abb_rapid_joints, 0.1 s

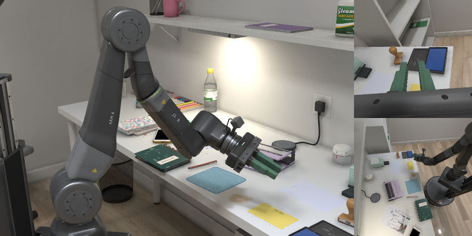R joints -31 28 117 -110 46 -21, 560 151 909, 86 -27 -43, -40 -89 -24, 18. Torso joints 309. Camera 502 -951 1422, -17 93 -32, 99 17 -3
MoveAbsJ [-31.0,27.8,117.2,-110.2,46.1,-20.9], vmax, fine, tool0;
g_MoveTo 18.1;
Set_torso [309.2];

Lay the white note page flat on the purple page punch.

MoveAbsJ [-26.9,26.4,117.0,-118.7,36.2,-21.8], vmax, fine, tool0;
